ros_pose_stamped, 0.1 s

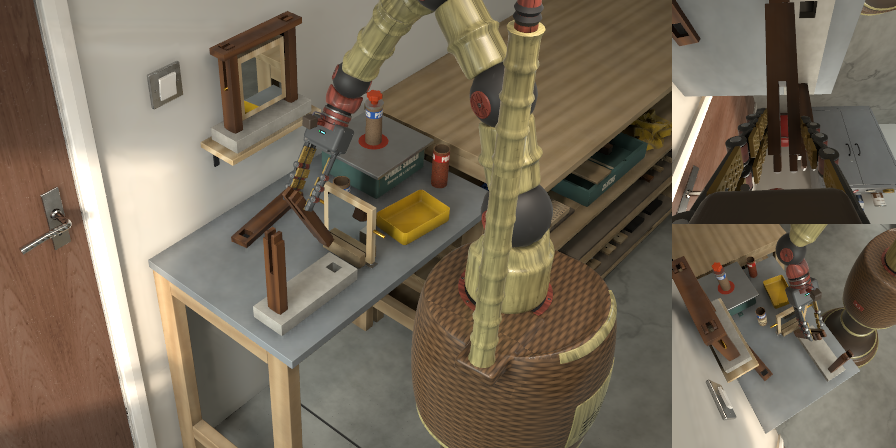R 530 18 246, 4 58 -81, -100 6 -1, 39. Camera -521 1245 1485, 48 -61 -63, -79 -61 0
pose: {position: {x: 0.5299, y: 0.0177, z: 0.2460}, orientation: {x: -0.653, y: 0.692, z: 0.206, w: 0.227}}
gripper: {position: 0.0392}

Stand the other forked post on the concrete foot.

pose: {position: {x: 0.5045, y: -0.0130, z: 0.2651}, orientation: {x: -0.619, y: 0.664, z: 0.283, w: 0.308}}
gripper: {position: 0.0297}
